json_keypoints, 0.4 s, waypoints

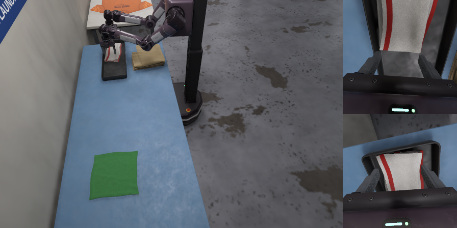R 631 -216 94, 5 0 -100, -100 -1 -5, 89. L 628 16 93, 5 0 -100, -100 -1 -5, 81. Base. Camera 177 1471 1105, -3 -60 -80, -100 5 0
{"right": {"points": [625.6, -215.4, 213.7, 685.8, -215.1, 96.3, 576.4, -216.2, 91.3]}, "left": {"points": [622.5, 16.0, 212.7, 577.5, 15.4, 90.5, 678.8, 16.2, 95.2]}, "base": [0.0, 0.0, 0.000]}

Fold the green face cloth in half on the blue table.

{"right": {"points": [609.0, -165.6, 237.8, 654.1, -165.0, 120.5, 579.2, -165.1, 115.6]}, "left": {"points": [608.4, 56.8, 238.0, 582.2, 57.0, 115.6, 653.1, 57.5, 121.1]}}
